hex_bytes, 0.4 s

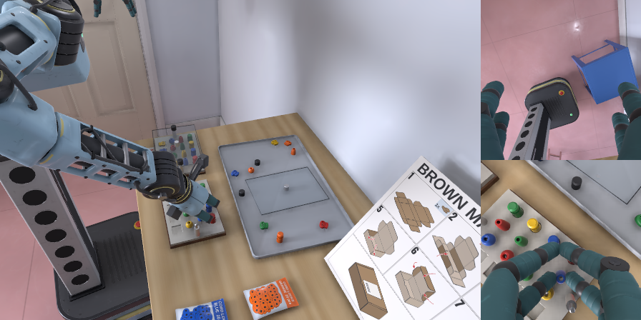R -80 601 530, 26 87 42, 85 0 -53, 0, tips 19 -8 131, 19 5 130, -19 12 131, -19 -12 131. L -464 413 1332, 0 100 0, 100 0 7, 112, tips 19 66 131, 19 -66 131, -19 -66 131, -19 66 131. Base. Camera 660, 1 65 76, 100 -1 0

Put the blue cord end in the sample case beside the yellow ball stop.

7B3801862800800800FFF800800800800800800800800800800800800800800800800800800000800800800800800800800800800800800800800800800
